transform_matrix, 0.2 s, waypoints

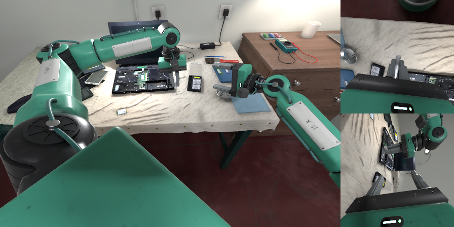R 610 261 207, 1 96 -26, 0 26 96, 80. L 547 414 129, 5 -15 -99, -63 76 -15, 11. Camera 113 54 578, 48 44 -76, 67 -74 0
right matrix: -1.000 0.002 0.006 0.610 0.007 0.262 0.965 0.261 0.001 0.965 -0.262 0.207; gripper: 0.080
left matrix: -0.772 -0.634 0.046 0.547 -0.633 0.759 -0.152 0.414 0.062 -0.147 -0.987 0.129; gripper: 0.011

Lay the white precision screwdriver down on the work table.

right matrix: -1.000 0.003 0.002 0.610 0.003 0.260 0.965 0.256 0.003 0.965 -0.260 0.209
left matrix: -0.387 -0.922 0.030 0.530 -0.921 0.385 -0.063 0.428 0.047 -0.053 -0.998 0.097; gripper: 0.000
